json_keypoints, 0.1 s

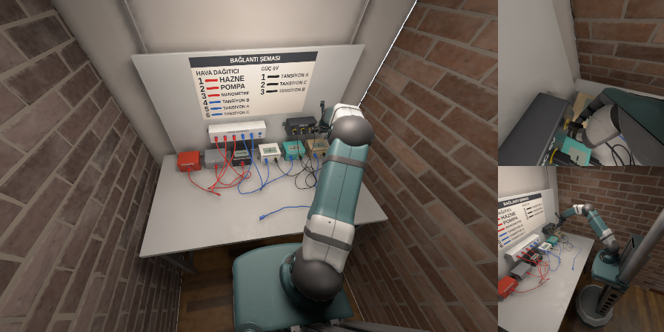R 740 -297 207, 59 37 -72, 3 -90 -44, 1, tips 15 36 123, 16 59 125, 7 45 63. Base. Head -7 50. Camera 15 163 811, 64 -8 -77, -12 -99 0
{"arm": {"points": [669.7, -342.3, 292.6, 739.9, -288.0, 211.2, 740.6, -306.8, 201.9], "thumb": [14.7, 35.8, 123.5], "index": [15.7, 58.8, 125.2], "middle": [6.9, 44.8, 62.7]}, "base": [0.0, 0.0, 0.000], "head": [-0.119, 0.874]}

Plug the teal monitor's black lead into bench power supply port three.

{"arm": {"points": [673.0, -339.9, 291.6, 744.5, -285.9, 211.2, 745.0, -304.1, 202.0], "thumb": [19.7, 63.9, 111.5], "index": [21.7, 29.8, 110.3]}}
